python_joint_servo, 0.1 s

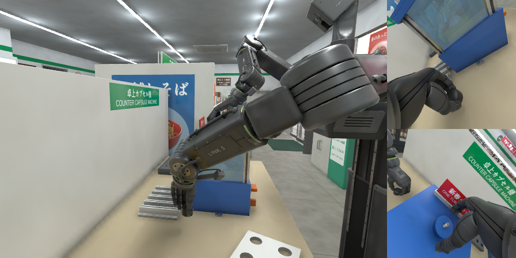R joints 130 15 -121 128 71 -64 115, 424 -3 1037, 1 0 -100, 100 4 1, 70, tips 13 -2 104, 20 80 105, 5 80 105, -9 34 55, -19 33 49. L joints 85 53 -115 89 125 -35 -64, 509 216 834, 0 0 -100, -28 96 0, 23, tips 13 -21 104, 18 -57 106, 3 -57 105, -11 -50 102, -23 -52 91. Torso joints 729. Base. Camera 412 766 1142, 15 -98 -14, -99 -15 1
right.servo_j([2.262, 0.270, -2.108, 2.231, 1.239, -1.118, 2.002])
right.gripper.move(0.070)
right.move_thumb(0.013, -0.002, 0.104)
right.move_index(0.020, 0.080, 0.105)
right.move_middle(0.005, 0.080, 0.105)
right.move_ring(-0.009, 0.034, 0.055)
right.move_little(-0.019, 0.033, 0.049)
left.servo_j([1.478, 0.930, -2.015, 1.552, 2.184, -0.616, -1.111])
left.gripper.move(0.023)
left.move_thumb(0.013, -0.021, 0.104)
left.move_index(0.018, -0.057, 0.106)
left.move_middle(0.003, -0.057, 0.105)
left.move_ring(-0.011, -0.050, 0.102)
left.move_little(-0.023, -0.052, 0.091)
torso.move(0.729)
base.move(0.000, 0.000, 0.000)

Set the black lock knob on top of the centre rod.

right.servo_j([2.341, 0.363, -2.060, 2.230, 1.345, -1.074, 1.793])
right.move_index(0.020, 0.081, 0.105)
right.move_little(-0.018, 0.033, 0.050)
left.servo_j([1.682, 0.981, -2.072, 1.717, 2.102, -0.651, -0.878])
left.gripper.move(0.009)
left.move_thumb(0.014, -0.041, 0.098)
left.move_index(0.017, -0.045, 0.102)
left.move_middle(0.003, -0.049, 0.103)
torso.move(0.728)
